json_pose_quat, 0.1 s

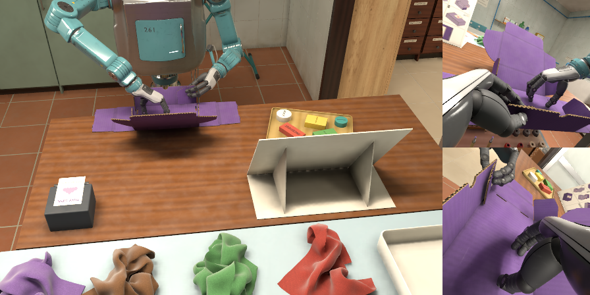R 541 -41 857, 0 0 -100, 29 96 0, 47, tips 15 15 124, 21 78 125, 4 76 125. L 436 91 893, 11 -92 -38, -99 -9 -7, 5, tips 15 -39 122, 21 -58 124, 4 -61 124. Base. Camera 1976 26 1866, -77 10 -63, 13 99 0
{"right": {"position": [0.541, -0.041, 0.857], "rotation": [0.001, 0.146, 0.989, 0.002], "gripper": 0.047, "thumb": [0.015, 0.015, 0.124], "index": [0.021, 0.078, 0.125], "middle": [0.004, 0.076, 0.125]}, "left": {"position": [0.436, 0.091, 0.893], "rotation": [0.356, 0.598, -0.575, 0.430], "gripper": 0.005, "thumb": [0.015, -0.039, 0.122], "index": [0.021, -0.058, 0.124], "middle": [0.004, -0.061, 0.124]}, "base": [0.000, 0.000, 0.000]}

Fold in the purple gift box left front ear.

{"right": {"position": [0.539, -0.044, 0.844], "rotation": [-0.002, 0.144, 0.990, 0.000], "gripper": 0.032, "thumb": [0.015, 0.020, 0.124], "index": [0.021, 0.076, 0.126]}, "left": {"position": [0.434, 0.107, 0.891], "rotation": [0.356, 0.600, -0.575, 0.427], "gripper": 0.004, "thumb": [0.015, -0.039, 0.121], "index": [0.020, -0.058, 0.124], "middle": [0.004, -0.062, 0.123]}}
